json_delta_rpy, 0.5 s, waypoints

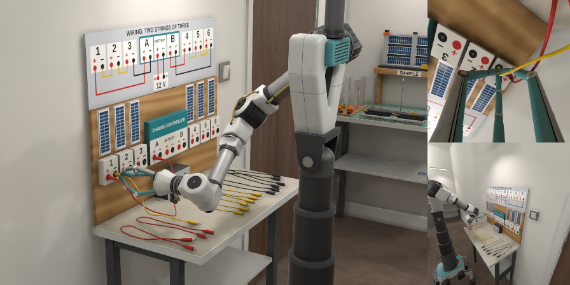R 621 121 967, 100 0 -3, 0 100 0, 1, tips 0 -7 198, 6 5 199, -4 3 198. Base. Camera -626 1631 1631, 49 -83 -27, -86 -51 0

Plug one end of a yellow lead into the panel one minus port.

{"arm": {"position": {"x": -11.7, "y": 0.0, "z": 0.0}, "rotation": {"roll": -0.2, "pitch": 0.0, "yaw": -0.3}, "grip": 0.11, "thumb": {"thumb_x": 0.0, "thumb_y": -10.7, "thumb_z": 2.2}, "index": {"index_x": 8.2, "index_y": 3.4, "index_z": 1.2}, "middle": {"middle_x": -10.5, "middle_y": 6.0, "middle_z": 2.3}}, "base": {"forward": 0.0, "left": 0.1, "turn_left": 0.0}}
